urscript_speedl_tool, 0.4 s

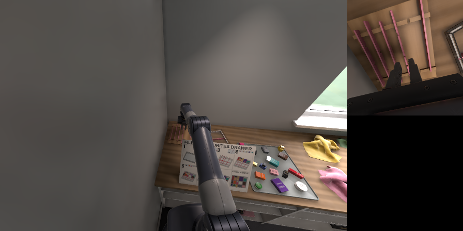R 89 736 704, -1 100 0, 99 1 -15, 18. Base. Camera 825, 0 64 77, 100 0 0

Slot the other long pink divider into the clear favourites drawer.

speedl(in_tool([0.001, -0.005, 0.007, -0.01, 0.00, 0.04]), a=5)
rq_move(212)
set_base([0.000, 0.000, 0.000])
